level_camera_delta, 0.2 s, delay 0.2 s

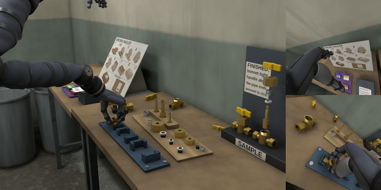R -114 415 1028, 1 100 4, 89 -3 45, 16, tips 15 30 124, 23 62 125, 6 60 125, -10 43 56, -22 41 51. L -216 21 1492, 0 100 0, -48 0 -88, 96, tips 15 12 123, 21 -106 124, 4 -106 125, -13 -107 122, -28 -104 102. Base. Camera 448, -1 30 95, 100 3 0

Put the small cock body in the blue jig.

R500500500500500500501t500498500i500501500m500502500r500500500l500500500 L500500500
